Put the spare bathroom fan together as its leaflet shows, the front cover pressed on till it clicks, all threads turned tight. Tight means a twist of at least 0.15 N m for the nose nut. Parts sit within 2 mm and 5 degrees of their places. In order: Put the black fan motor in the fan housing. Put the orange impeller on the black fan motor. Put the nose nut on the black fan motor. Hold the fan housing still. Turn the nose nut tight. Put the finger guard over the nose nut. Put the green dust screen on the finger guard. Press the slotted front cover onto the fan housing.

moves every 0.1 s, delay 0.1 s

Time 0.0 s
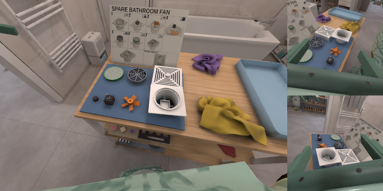C555 R574527287413514548538456582110e627567206 L428531307591534522519514403110e370556237

hold
R500498499 L500498499
R500493499e500503508 L500493499e499490497
R500487498e500502512 L500486498e498480494
R501482498e500495512 L500480498501500500500e499475494
R501477498e502489511 L500476498e500473496
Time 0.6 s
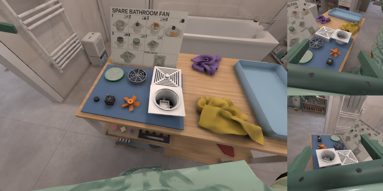C555 R574526288413514548538456581110e627571211 L428531308591534522519514403110e369555237

R500472499501500500500e504484512 L500472500e500471498
R500475500e504483509 L500475500e501474499
R500479500e502483506 L500478500e501478499
R500481500e501484503 L500481500e502479498
R500480500e501483503 L500480499e501478498
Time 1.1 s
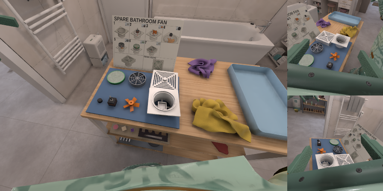C555 R574525292413514548537455581110e628574220 L427529312591534522519514403110e369552241

R500479500e501482504 L500479500e501478498
R500480500e501482503 L500480500e502478498
R500480500e500482502 L500480500e502478498
R500478499e501481503 L500478500e502477499
R500478500e501480504 L500478500e501477499
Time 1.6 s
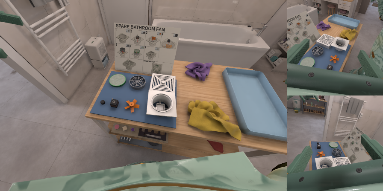C555 R573525297413514548538455581110e628577227 L427530317591534522518514403110e369553245

R500480500499500500500e500481503 L500481500e501478498
R500479500e500480503 L500479500e501477498
R500479500e500481503 L500478500e501477499
R500480500e500482503 L500479500e501478499
R500481501e499484503 L500482501e501479498
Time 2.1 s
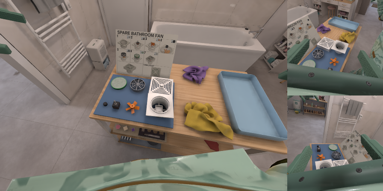C555 R573526301413514548537456581110e628578232 L426530320591534522518515403110e370552248

R500486501e496486501 L499486501e501480497
R500491501e496492500 L499491501e500485496
Re497498501 L500498500499500500500
hold
hold
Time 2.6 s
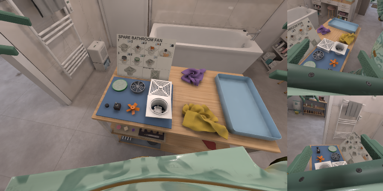C555 R572528303413514548538456581110e626579235 L426533323591534522518514403110e370551249

hold
L500498499
B500501498
B499503491
B497506480
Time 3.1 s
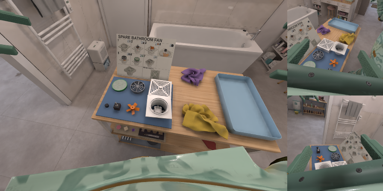C555 R572528303413514548538456581110e626579235 L426532323591534522518514403110e370551248

B495511467
B494515455
B493518445
B492520437
R500500500 B491523430
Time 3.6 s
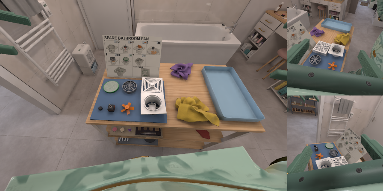C555 R572528303413514548537456581110e627579238 L426532323591534522518514403110e370551246

B490525425
B490526422
B490526422
B491525423
B491524426
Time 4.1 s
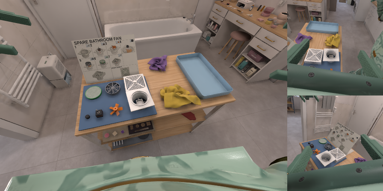C555 R572528303413514548538455581110e627579239 L426532323591534522518514403110e370551246

B491523431
B492520439
B493517448
B494514458
B496510469
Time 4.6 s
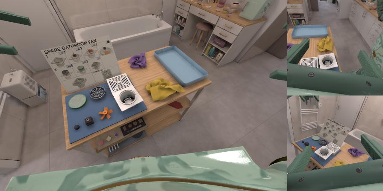C555 R572528303413514548538455581110e627579235 L426532323591534522518514403110e370551249

B498506481
hold
hold
hold
hold
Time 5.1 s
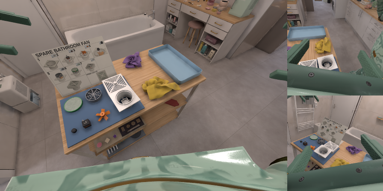C555 R572528303413514548538456581110e626579235 L426532323591534522518514403110e370551248

hold
hold
L502500501
L505502502501500499500e499498498
L508504503503500498500e498498495
L511507505504499498500e498498495
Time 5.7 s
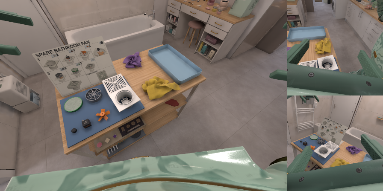C555 R572528303413514548538456581110e626579235 L427533323592533522518514403110e370550248

L515509507504499497500e499499497
L518511508504498495500e498498494
L519514509504496494500e497497491
L519517510503494493500e497496491
L518519510502492492500e497496490
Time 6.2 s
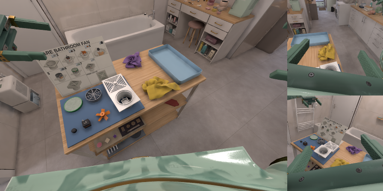C555 R572528303413514548538456581110e626579235 L436539327593524528524520405110e369549245

L516524510501489492500e497496489
L512529511499486492500e496495486
L507535511496483493500e496494486
L500541509493480494500e497494486
L494548506490478496500e497494486
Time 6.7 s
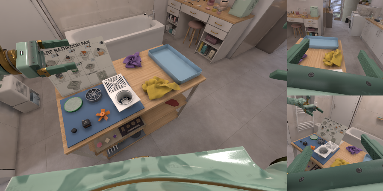C555 R572528303413514548538456581110e626579235 L443554333586512550548513413110e367547240

L488555501487477499500e497493486
L483560495486477503500e497493486
L478563488484477505500
L475564479482478508500
L474563472481480509500
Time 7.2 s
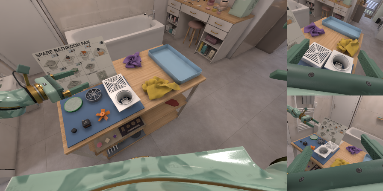C555 R572528303413514548538456581110e626579235 L435585331559530575580496440110e366544232

L474558467482482511500
L476552463482485511500
L479544462483488510500
L482535466486491509500
L487526472489494507500
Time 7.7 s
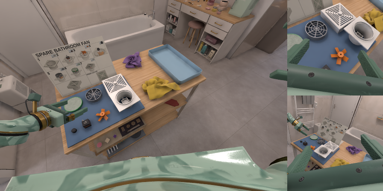C555 R572528303413514548538455581110e626579235 L423612313529562573594497466110e365541226

L491517480491496505500
L495509489495498503500
L498503496
L500500499
hold
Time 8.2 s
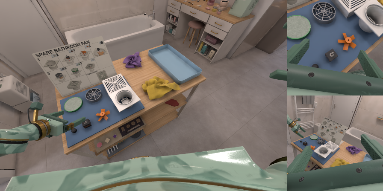C555 R572528303413514548538456581110e626579235 L420618305521570568596500471110e365540224

hold
L501504499499497500460
L501509497499494500460
L502517495499489500460
L503522493500485500460
L504525491500484500464
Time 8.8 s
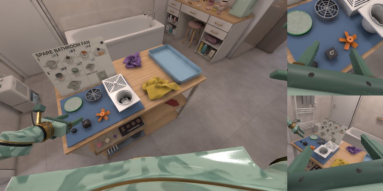C555 R572528303413514548538456581110e626579235 L420622304515571568598500479068e365544227

L503524491501484501500
L502518493501487501500
L502512496500491500500
L501506498
hold
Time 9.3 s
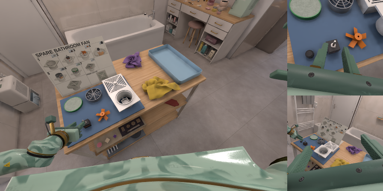C555 R572528303413514548538456581110e626579235 L421633300497571570600500504032e368556232

hold
L500502501
L499506504
L499512509501500500500e503507509
L499516513
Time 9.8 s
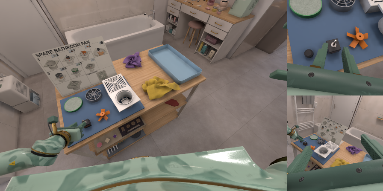C555 R572528303413514548538455581110e626579235 L421635302496571570600500505032e369558233

L499518514
L499517512
L499511509
L499506505
hold
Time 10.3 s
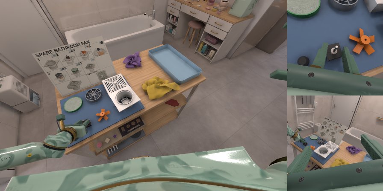C555 R572528303413514548538456581110e627579235 L421643308497570571600500505032e371563238

L500501500
hold
hold
L500499500500500500468
hold
hold
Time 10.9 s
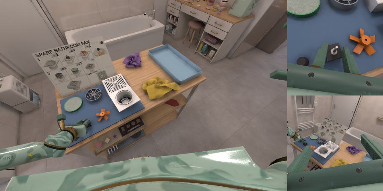C555 R572528303413514548538456581110e627579235 L421644308497571571600500505030e371563238

hold
L501500500
L503496501
L507491504500499500500
L516484512
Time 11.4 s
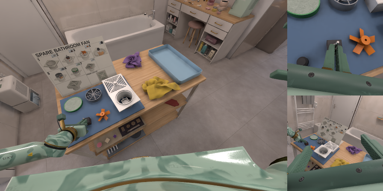C555 R572528303413514548538456581110e627579235 L421643308497571571600500505005e372563239

L525479518500499500500
L533476524500498500500
L538476527
L541475530501498500500
L540476529501498500500
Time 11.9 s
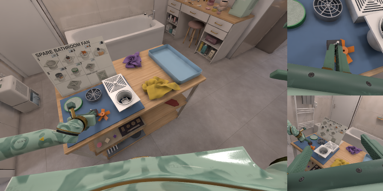C555 R572528303413514548538455581110e627579235 L435633318494571570600500508005e377569249

L540477529501498500500e530515538
L541480529501498499500
L542486530500498499500
L542493530500498500500
L540499529
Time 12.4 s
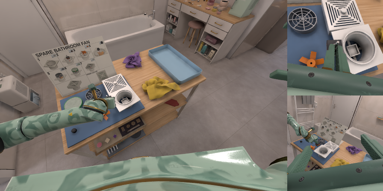C555 R572528303413514548538455581110e627579235 L457623334492571570599500512005e394578269

L537503526501499500500
L528504520
L517502512500499499500
L508501505
hold
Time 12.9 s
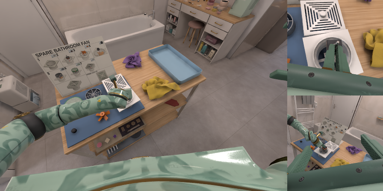C555 R572528303413514548538456581110e626579235 L474624346490571570599500514005e412582280

L500499500501500500500
L499499500
hold
hold
L500500497499497500500
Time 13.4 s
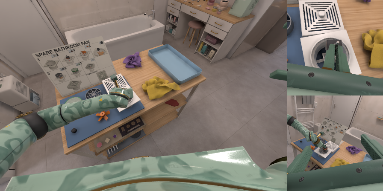C555 R572528303413514548538456581110e626579235 L474624347490570570599500514005e413582280

L500500495499493500500
L501503493499489500500
L501507492498487500500
L500516494498490500500
L500526497499495500500
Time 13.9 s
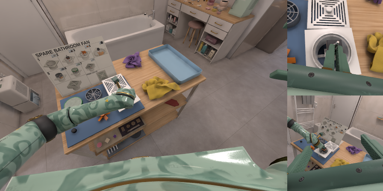C555 R572528303413514548538456581110e626579235 L475626344479573566595500530005e418586279

L500529499
L500527499
L500521499
L500516499
L500510499
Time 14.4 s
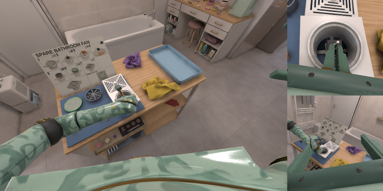C555 R572528303413514548538456581110e626579235 L475639344478573565595500533005e422589277

L499507500
hold
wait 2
L499501500500500500510
L499501500500500500508
hold
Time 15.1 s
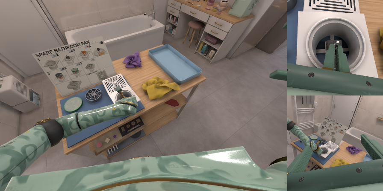C555 R572528303413514548538456581110e626579235 L475642344478572565595500532005e422590277

hold
hold
L500500500
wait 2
L500495499
L501489498
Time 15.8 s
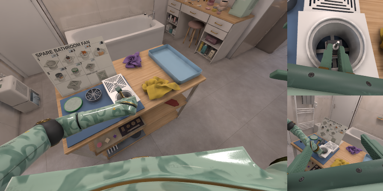C555 R572528303413514548538456581110e626579235 L474642344478572565595500532013e422590277

L501479497e496495503
L501471495500501500500
L498467494500503500500
L493469492500504500500
L483481487500506500500
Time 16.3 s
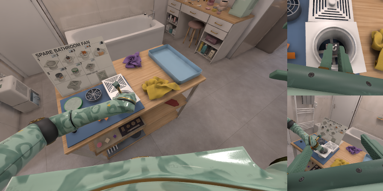C555 R572528303413514548538456581110e626579235 L474629341480573566596500530013e419588278

L473496481500507500500
L465509476501507501500
L460517473501507501500
L458521471500508500500
L459521471500508500500
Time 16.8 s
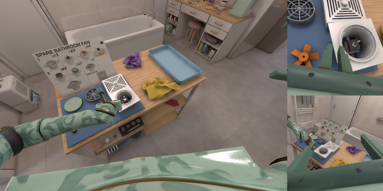C555 R572528303413514548538456581110e626579235 L458631330488572569599500517013e399584268

L463521475501507500500
L468521478501506501500
L479517485500505501500
L488512492500503500500
L495507496
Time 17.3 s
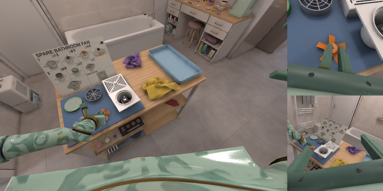C555 R572528303413514548538455581110e626579235 L442641319496571570600501506013e383576254

hold
hold
hold
L500500501500500500533
hold
hold
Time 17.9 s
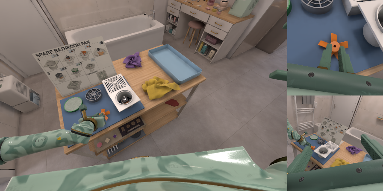C555 R572528303413514548538456581110e626579235 L441642318496571570600500505031e382575252

hold
L500501501
L500505503
L500509507
L500513511501500500500
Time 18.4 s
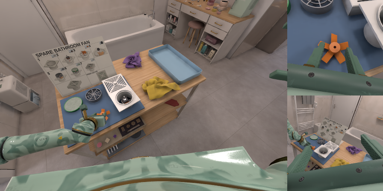C555 R572528303413514548538455581110e626579235 L441644319496571570600500505046e382575253

L499513511
L499510507
L500504503
L500501501
L500500500
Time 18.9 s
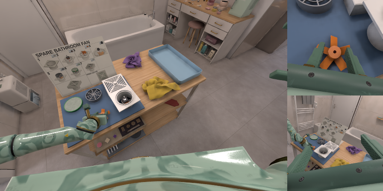C555 R572528303413514548538455581110e626579235 L441649323496571571600500505046e385578255

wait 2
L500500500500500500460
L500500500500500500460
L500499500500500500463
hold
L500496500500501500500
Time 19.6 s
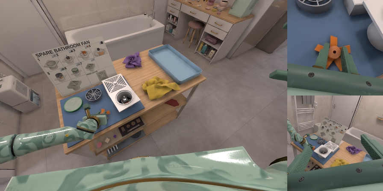C555 R572528303413514548538456581110e626579235 L441649323496571571600500505026e385578255

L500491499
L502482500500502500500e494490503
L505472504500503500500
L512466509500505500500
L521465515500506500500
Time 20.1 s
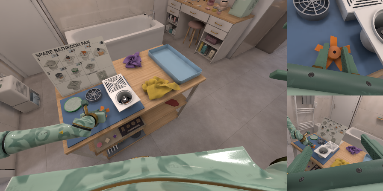C555 R572528303413514548538456581110e626579235 L442639324499571571600500501028e383574256

L529467520500507500500
L534469524500507500500
L537475527500507500500
L538483528500507500500
L536494526500507500500
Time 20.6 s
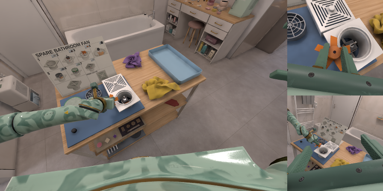C555 R572528303413514548538456581110e626579235 L459624336507571570599501489026e388571268

L535504524501507499500
L529509520501505499500
L520510514500504500500
L511507508
hold
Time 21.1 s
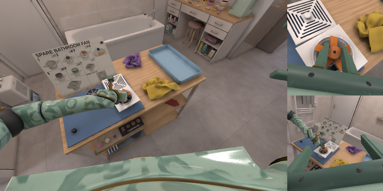C555 R572528303413514548538456581110e626579235 L474627347514571569598501479026e400573279

hold
hold
hold
L500502499
L500506499
L500511499
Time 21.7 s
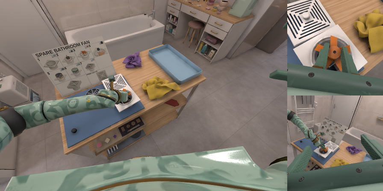C555 R572528303413514548538456581110e626579235 L474627347514570569598501479026e401574280

L500515499
L500518499
L500519499
L500514499
L500509500
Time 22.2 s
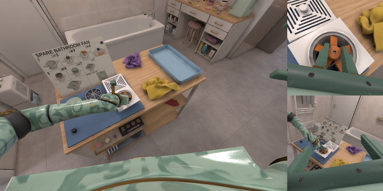C555 R572528303413514548538456581110e626579235 L474636347514571569598501479026e403577278

hold
hold
L499500499
hold
hold
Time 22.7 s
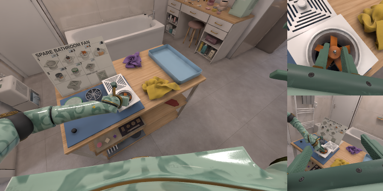C555 R572528303413514548538456581110e626579235 L474638347514570570598501479026e404578278

L500500500
L500500500499500500511
hold
L500500500500500500500
hold
hold
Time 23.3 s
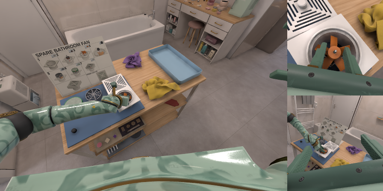C555 R572528303413514548538456581110e626579235 L474638347514571569598500479037e404578278

hold
L500494499500500500506
L499488497
L497481495499498498500
L494479492497494495500
L488485488492486489500e488494495
